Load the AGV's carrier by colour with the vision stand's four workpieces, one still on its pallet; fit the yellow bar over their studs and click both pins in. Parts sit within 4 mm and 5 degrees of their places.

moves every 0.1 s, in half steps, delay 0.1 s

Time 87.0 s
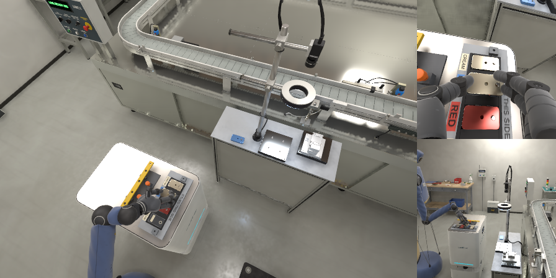C559 R423769328535577553590487459044t500464675i515522675m485540678e366767198

B454515500
B450516500
B454515500
B462512500
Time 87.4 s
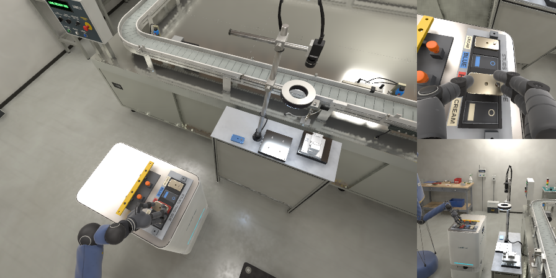C559 R413767308536576554590487459044t500464675i515522675m485540678e357767180

B473508500
B488504500
hold
hold
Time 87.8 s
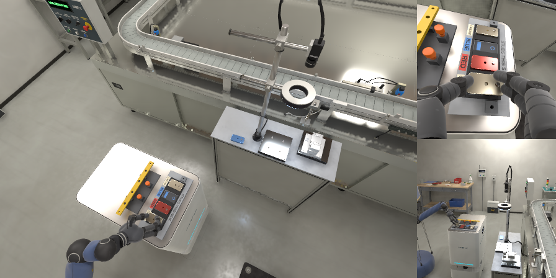C559 R409767297536576554590487459044t500464675i515522675m485540678e353767169

hold
hold
hold
hold
